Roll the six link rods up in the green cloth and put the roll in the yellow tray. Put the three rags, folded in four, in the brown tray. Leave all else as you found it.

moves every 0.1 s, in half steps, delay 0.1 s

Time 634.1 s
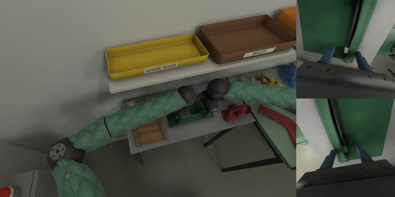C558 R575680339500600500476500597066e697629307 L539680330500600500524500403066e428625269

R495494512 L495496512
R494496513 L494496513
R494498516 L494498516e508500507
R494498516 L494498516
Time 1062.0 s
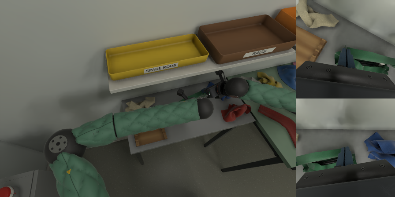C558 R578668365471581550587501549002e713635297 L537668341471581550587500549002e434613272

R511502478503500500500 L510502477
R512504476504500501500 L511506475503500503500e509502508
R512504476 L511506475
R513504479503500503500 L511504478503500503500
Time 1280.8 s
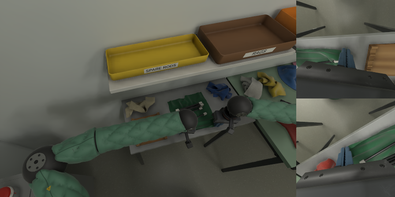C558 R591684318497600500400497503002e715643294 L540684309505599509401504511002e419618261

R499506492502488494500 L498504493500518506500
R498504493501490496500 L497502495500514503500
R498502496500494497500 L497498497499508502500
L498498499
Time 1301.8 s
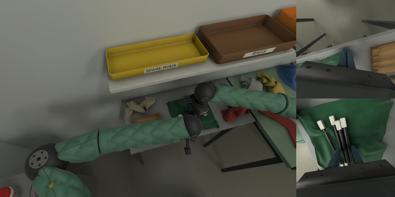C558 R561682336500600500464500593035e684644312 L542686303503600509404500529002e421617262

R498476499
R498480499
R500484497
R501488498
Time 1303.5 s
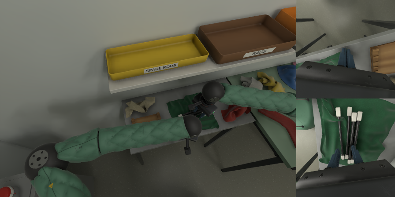C558 R568678332499600500436499577035e691641309 L542686303503600509404500529002e421617262

R524496484501466498500
R526496483501466498500
R526496483500464500500
R526496483500464500500
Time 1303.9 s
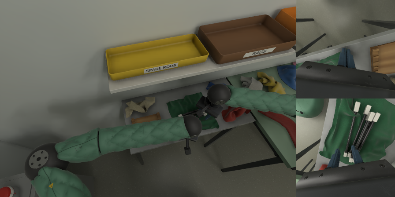C558 R573677329500600501421499561035e695641307 L542686303503600509404500529002e421617262

R526496483498462499500
R526496483498462499500
R527496484500464500497
R526496483500466500497
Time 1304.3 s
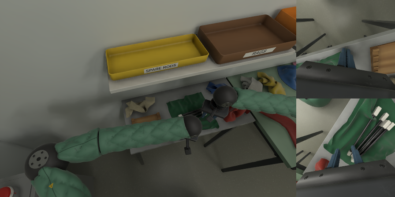C558 R579677326500600500407500537035e700640304 L542686303503600509404500529002e421617262

R523496483500466500497e522498487
R524496484501468498500e522496487
R522496484501470498500e518498489
R520496486500470500500e515500489
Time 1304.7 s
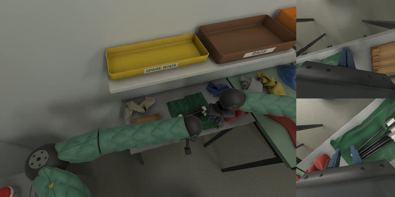C558 R584677323500600501401500512032e707639300 L542686303503600509404500529002e421617262

R519496487500472500500
R516496487500476500500
R513496488500480500500
R511496491500482500500
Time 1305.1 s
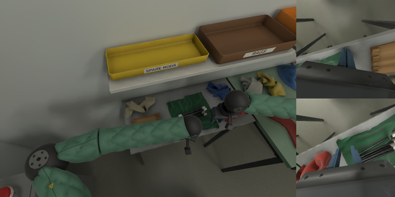C558 R588677321499600501400499494032e711639298 L542686303503600509404500529002e421617262

R509498492500486500500
R505498494498490499500
hold
hold
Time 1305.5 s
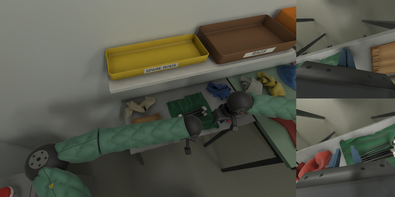C558 R590677320500600500401500486032e712639297 L542686303503600509404500529002e420617262

R502502494
R505506491
R506510487502498501500
R506512487502496501500
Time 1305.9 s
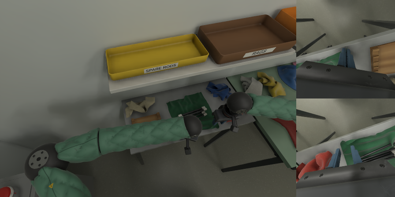C558 R590678319500600500401500486032e713639296 L542686303503600509404500529002e421617262

R506514487
R508514488501498498500
R506514490
R502512491500498500500
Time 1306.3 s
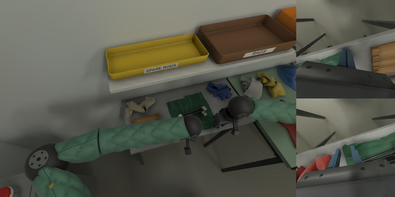C558 R592682316500600501401500484032e715641294 L542686303503600509404500529002e420617262

R500512494
R500512497
R498510499
R498510499
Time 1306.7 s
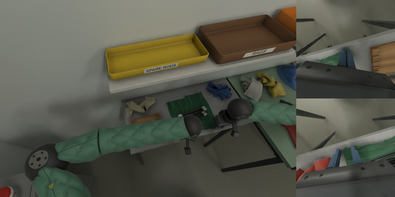C558 R592685316499600501401500483032e716642293 L542686303503600509404500529002e420617262

R498508499
R500504497
R500500497
R498500499500500500492
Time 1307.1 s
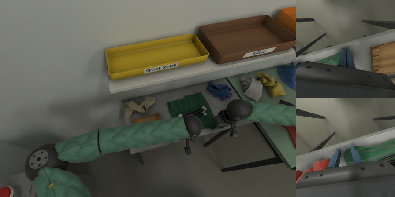C558 R593686316499600501401500483032e716643293 L542686303503600509404500529002e420617262

hold
hold
hold
R500498497500500497490
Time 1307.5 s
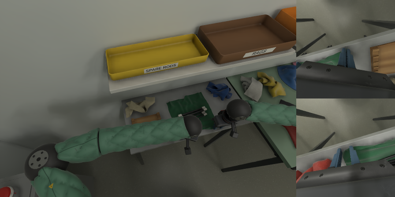C558 R592687316499600501401499483024e716643293 L542686303503600509404500529002e421617262

R500498497500500497490
R498500496500500500504
hold
hold
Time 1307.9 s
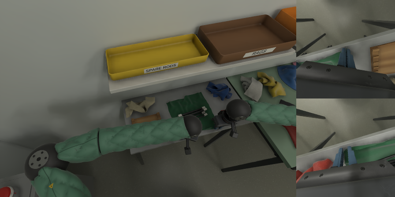C558 R592686316499600501401499483018e716643293 L542686303503600509404500529002e421617262

R498498499500500500491
R498498499500500500491
R498498499500500500491
R500498497500500497503
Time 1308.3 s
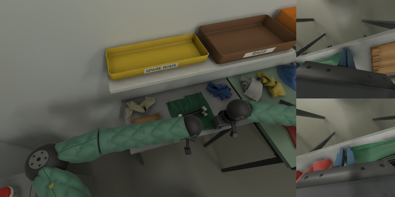C558 R592686316499600501401499483009e716643293 L542686303503600509404500529002e421617262

R500498497500500497497
R498498499500500500494
hold
R500498497500500500505
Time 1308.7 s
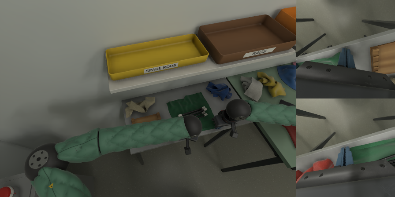C558 R593686316500600500401500483003e716643293 L542686303503600509404500529002e421617262

R498498496500500500495
hold
R498498499
hold
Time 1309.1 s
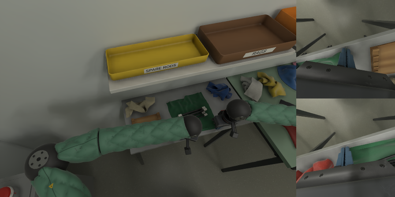C558 R592686316500600500401500483002e716643293 L542686303503600509404500529002e421617262

hold
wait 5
R497496500499506502500 L500494500500492497500
R497492503499512504500 L500492503501484496500
R496488505499516504500 L499492504501480496500
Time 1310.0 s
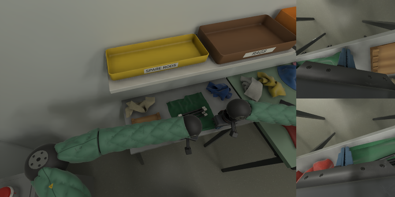C558 R592686316498600500401498487002e716643293 L542685303504600509403501524002e420617262

R498484506499518504500 L500490503501478493500
R496482507499522507500 L499488504501474493500
R496482507498524509500 L499488504501474493500
R496482507498524509500e505494497 L500490506501472493500
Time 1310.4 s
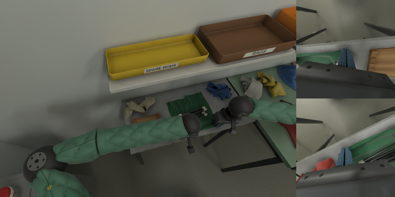C558 R592683318493600499400494502002e717643292 L542683305507599511400506507002e419618261

R496482510498526509500e505494497 L500490506501468493500
R495480512498526509500 L499488504501466490500
R494482510495526509500 L500486506501468490500
R495482509496528507500 L499488507501468490500e494504495
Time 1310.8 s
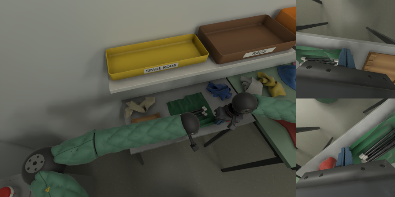C558 R591680321487599498403488521002e719641291 L542681306510599513402512484002e418619259

R496482510498528509500 L499488507499466492500
R495484512498528509500 L499488507499466492500
R494486510498526509500 L499490507502468491500
R494486510498526509500 L498492506502468491500
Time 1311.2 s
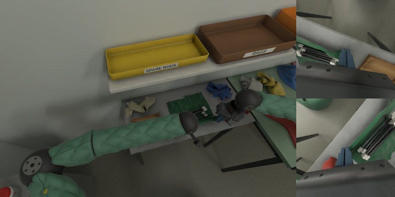C558 R590678323482598499409483538002e720641290 L542680308512598515408517464002e417619259

R494488510498524509500 L498492506501470490500
R496490510496524507500 L499490507499470492500
R496492510495524506500 L499492507498470490500
R494492510493524508500 L499492507499468489500
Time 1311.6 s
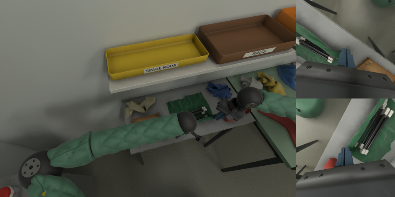C558 R590676325476597501418480553002e721642289 L542678310515597518419522445002e416620258

R494492510493526508500 L496494507498468487500
R494492510493526508500 L496494507498468487500e498510496
R494492510492526506500 L498494509498468487500
R495492512492526506500 L498492509498466487500
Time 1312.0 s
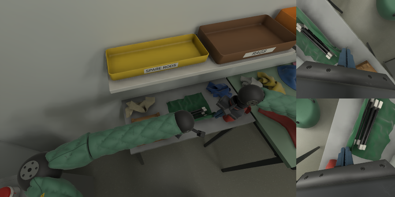C558 R588675328471596500432479570002e722643288 L542678312519596521439528426002e414622256

R495492512492526506500e495498503 L498492509496468486500
R495494512492524506500 L498494509496468486500
R494492510492524506500 L496494507496468486500
R494494510490522505500 L496496507496470489500
